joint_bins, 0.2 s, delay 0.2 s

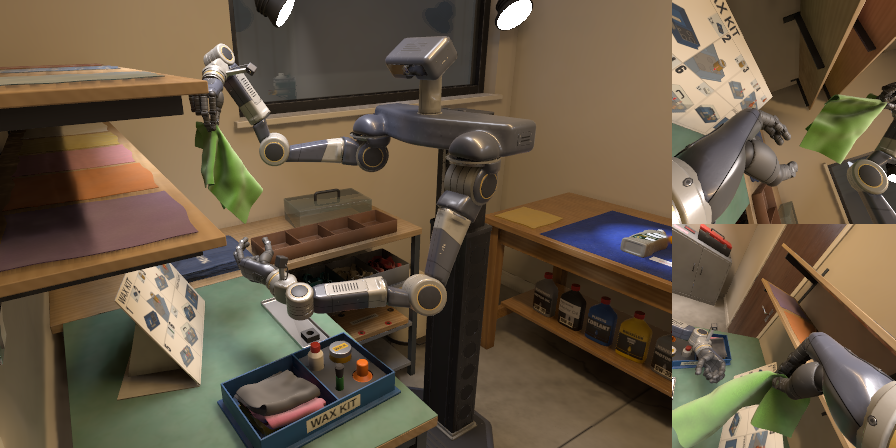R joints 26 99 0 50 62 -115 -34, 564 -260 1385, 17 24 -96, 57 77 30, 0, tips 16 34 126, 18 50 125, 6 46 125, -10 43 56, -22 42 51. L joints 4 36 -33 57 125 -58 7, 532 -114 1093, -44 -83 35, -86 50 9, 34, tips 15 -22 124, 24 -71 125, 6 -71 125, -9 -40 66, -21 -39 60. Torso joints 636. Base. Camera 955 988 1576, -49 -80 -35, -85 53 -3

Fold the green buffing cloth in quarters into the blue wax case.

128 128 128 128 128 128 128 0 128 128 128 128 128 128 128 128 128 128 128 128 128 128 128 128 128 128 128 128 128 128 91 128 128 128 128 128 128 128 128 128 128 128 128 128 128 128 128 128 128 128
